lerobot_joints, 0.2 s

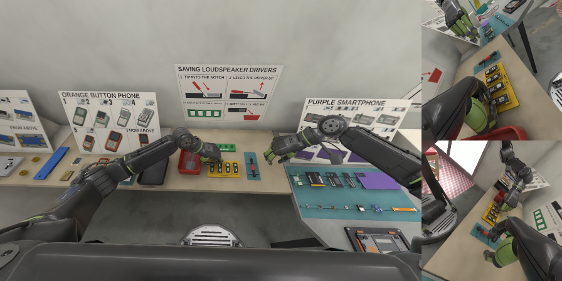R joints 46 67 -55 105 105 -68 -63, 395 -256 100, 2 0 -100, 2 100 0, 24, tips 15 27 125, 24 66 125, 6 66 126, -10 40 66, -21 39 60. L joints 43 27 -62 98 65 -62 -26, 419 3 17, 1 0 -100, -16 99 0, 2, tips 18 -35 106, 18 -59 108, 6 -43 74, -10 -40 66, -22 -39 60. Torso joints 442. Base. Camera 98 0 604, 62 2 -79, 3 -100 0
{"right_j1.pos": 46.0, "right_j2.pos": 67.0, "right_j3.pos": -54.8, "right_j4.pos": 105.2, "right_j5.pos": 105.0, "right_j6.pos": -67.9, "right_j7.pos": -62.9, "right_grip.pos": 25, "right_thumb_x.pos": 14.8, "right_thumb_y.pos": 27.0, "right_thumb_z.pos": 124.5, "right_index_x.pos": 24.1, "right_index_y.pos": 65.7, "right_index_z.pos": 125.1, "right_middle_x.pos": 5.9, "right_middle_y.pos": 66.2, "right_middle_z.pos": 125.6, "right_ring_x.pos": -9.5, "right_ring_y.pos": 39.8, "right_ring_z.pos": 65.9, "right_little_x.pos": -21.1, "right_little_y.pos": 39.2, "right_little_z.pos": 59.6, "left_j1.pos": 43.1, "left_j2.pos": 27.3, "left_j3.pos": -62.3, "left_j4.pos": 97.7, "left_j5.pos": 65.2, "left_j6.pos": -62.0, "left_j7.pos": -26.3, "left_grip.pos": 2, "left_thumb_x.pos": 17.5, "left_thumb_y.pos": -34.6, "left_thumb_z.pos": 106.4, "left_index_x.pos": 18.2, "left_index_y.pos": -58.9, "left_index_z.pos": 107.9, "left_middle_x.pos": 6.3, "left_middle_y.pos": -43.5, "left_middle_z.pos": 74.3, "left_ring_x.pos": -9.9, "left_ring_y.pos": -40.0, "left_ring_z.pos": 65.9, "left_little_x.pos": -21.5, "left_little_y.pos": -39.0, "left_little_z.pos": 59.5, "t1.pos": 441.8, "forward.pos": 0.0, "left.pos": 0.0, "turn_left.pos": 0.0}

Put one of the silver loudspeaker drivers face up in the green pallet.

{"right_j1.pos": 46.0, "right_j2.pos": 67.0, "right_j3.pos": -54.8, "right_j4.pos": 105.2, "right_j5.pos": 105.0, "right_j6.pos": -67.9, "right_j7.pos": -62.9, "right_grip.pos": 25, "right_thumb_x.pos": 14.9, "right_thumb_y.pos": 27.4, "right_thumb_z.pos": 124.6, "right_index_x.pos": 24.1, "right_index_y.pos": 65.8, "right_index_z.pos": 125.1, "right_middle_x.pos": 5.9, "right_middle_y.pos": 66.2, "right_middle_z.pos": 125.7, "right_ring_x.pos": -9.5, "right_ring_y.pos": 39.9, "right_ring_z.pos": 65.9, "right_little_x.pos": -21.3, "right_little_y.pos": 39.7, "right_little_z.pos": 59.1, "left_j1.pos": 43.1, "left_j2.pos": 27.1, "left_j3.pos": -62.4, "left_j4.pos": 97.2, "left_j5.pos": 65.2, "left_j6.pos": -61.8, "left_j7.pos": -26.6, "left_grip.pos": 2, "left_thumb_x.pos": 17.6, "left_thumb_y.pos": -34.6, "left_thumb_z.pos": 107.0, "left_index_x.pos": 18.0, "left_index_y.pos": -59.1, "left_index_z.pos": 108.0, "left_middle_x.pos": 6.2, "left_middle_y.pos": -43.5, "left_middle_z.pos": 74.7, "left_ring_x.pos": -10.0, "left_ring_y.pos": -40.0, "left_ring_z.pos": 65.9, "left_little_x.pos": -21.3, "left_little_y.pos": -39.0, "left_little_z.pos": 59.7, "t1.pos": 441.8, "forward.pos": 0.0, "left.pos": 0.0, "turn_left.pos": 0.0}
